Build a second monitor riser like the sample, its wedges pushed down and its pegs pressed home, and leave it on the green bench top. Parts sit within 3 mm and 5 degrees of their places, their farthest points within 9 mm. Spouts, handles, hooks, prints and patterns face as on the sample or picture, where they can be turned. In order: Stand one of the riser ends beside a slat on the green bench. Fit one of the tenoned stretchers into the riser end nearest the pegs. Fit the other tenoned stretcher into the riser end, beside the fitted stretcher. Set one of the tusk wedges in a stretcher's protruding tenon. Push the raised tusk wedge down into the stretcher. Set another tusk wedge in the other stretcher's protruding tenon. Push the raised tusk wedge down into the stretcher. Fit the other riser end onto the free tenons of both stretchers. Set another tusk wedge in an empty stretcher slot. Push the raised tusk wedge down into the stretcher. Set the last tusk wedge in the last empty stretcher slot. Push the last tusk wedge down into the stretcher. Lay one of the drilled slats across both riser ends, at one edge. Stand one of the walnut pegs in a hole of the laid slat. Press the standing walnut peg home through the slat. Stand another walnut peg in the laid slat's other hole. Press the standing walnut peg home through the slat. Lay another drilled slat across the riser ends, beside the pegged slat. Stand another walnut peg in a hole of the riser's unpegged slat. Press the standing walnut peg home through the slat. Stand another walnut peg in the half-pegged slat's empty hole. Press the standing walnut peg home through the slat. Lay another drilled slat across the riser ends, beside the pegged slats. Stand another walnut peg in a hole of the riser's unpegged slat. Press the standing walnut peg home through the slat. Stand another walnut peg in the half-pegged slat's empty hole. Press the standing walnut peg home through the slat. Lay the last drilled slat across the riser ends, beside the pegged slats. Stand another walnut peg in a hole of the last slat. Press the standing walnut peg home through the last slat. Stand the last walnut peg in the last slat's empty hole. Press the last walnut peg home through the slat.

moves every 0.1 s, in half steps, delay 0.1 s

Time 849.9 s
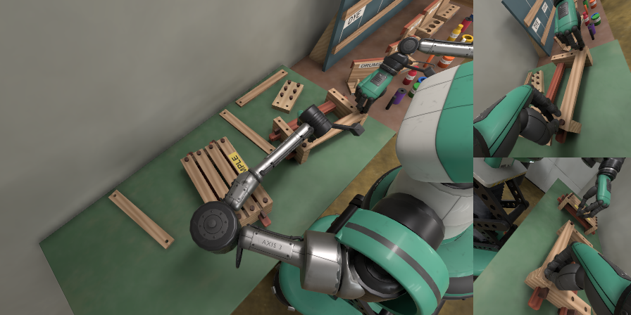C559 R605681408499600501420500439000t514547623i522551625m505549623r490540561l479539555e695624386 L552672372500600500474500403002t514466621i525449626m505450625r490457555l478458550e484632289

R500522500 Lt505466483i494517491m499517489r500500501l500500501
Rt501514494m499496499r500501500 Lt504475487i496510494m498512492r500499498l500499498
Rt501515494i497490496l500500501 Lt503483492i497505497m497508495
Rt502516493i497489495m500495498 Lt502492496i499503498m497503498r500499498l500499498
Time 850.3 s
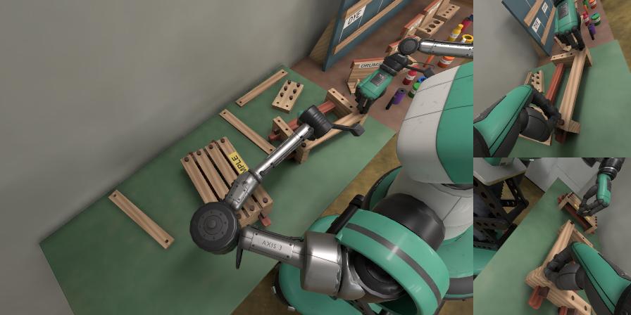C559 R605681409499600501420500440000t516547623i524552626m506549623r490541559l479540554e695624386 L552672372500600500474500403000t515458620i524455624m507454623r490458558l478459553e484632289

R499520497t502517492i497488495 L496500505t501497498i501502499m497501499r499500498
R499506497t502518492m500494498 L477498516500506500500t500505500i502494502m498494501r500501501l500501501
R499490497t502519491i497488495m499494497 L456500531501514498500t500520503i503480504m500481503r500503504l501501503
R498470499t502520490l500500499 L434504545501520498500t500529504i502469503m500472504r500502508l501503506
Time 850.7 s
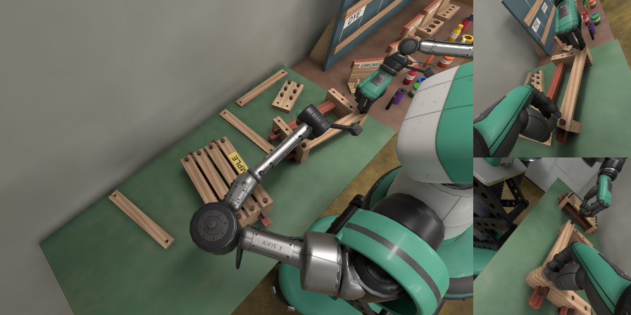C559 R606681409499600501420500440000t516547623i524552626m506549623r490541560l479540554e695624386 L550672373500600500473500404000t515458619i525451625m504452624r490457556l478458551e484632288

R498456499t502518491 L420508552503524499500t499525503i501477501m500473502r500501505l501502507
R500454500t503520490i496487494m500493496 L416514555503526499500i499485499m501484500r500500503
R501460498t503520490m501492496r499501499 L418524555503526499500t500504501i498495498r500500502
R502476501t503521489i495487494 L419534554503524499500m501499499r500500502l500500502e508520521
